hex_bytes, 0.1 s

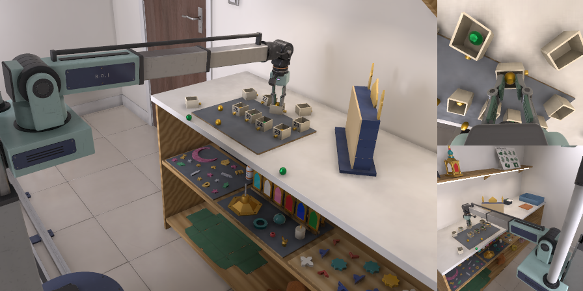R 258 743 1711, 0 100 0, 91 0 -41, 22. Base. Camera 801, 0 49 87, 100 -1 0

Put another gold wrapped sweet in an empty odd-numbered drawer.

8077FB819800800800D08800800800
